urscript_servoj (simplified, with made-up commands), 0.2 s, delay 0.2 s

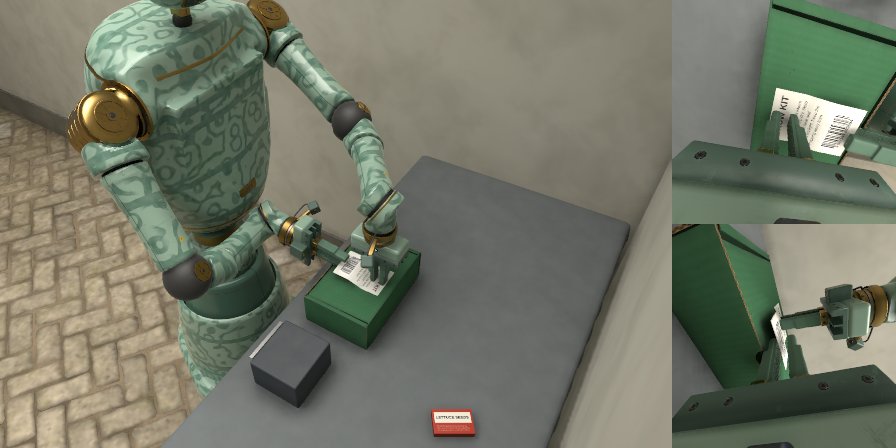R joints 45 16 -105 102 -4 -122 56, 426 -32 878, 99 -3 -13, 13 -1 99, 12. L joints 65 -5 -65 57 86 -114 0, 517 -33 872, 1 0 -100, -100 3 -1, 12. Torso joints 353. Base. Camera 855 -723 1744, -39 62 -68, 86 51 -3
right: servoj([0.7887, 0.2834, -1.8319, 1.7739, -0.0687, -2.1302, 0.9789])
right: rq_move(228)
left: servoj([1.1290, -0.0920, -1.1313, 0.9961, 1.4994, -1.9880, -0.0062])
left: rq_move(228)
set_torso([0.353])
set_base([0.000, 0.000, 0.0000])

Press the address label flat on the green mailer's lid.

right: servoj([0.7381, 0.2976, -1.8445, 1.8450, -0.0732, -2.2228, 0.9921])
right: rq_move(227)
left: servoj([1.1264, -0.0969, -1.1323, 0.9790, 1.4937, -1.9770, -0.0193])
left: rq_move(227)
set_base([0.000, 0.000, -0.0002])
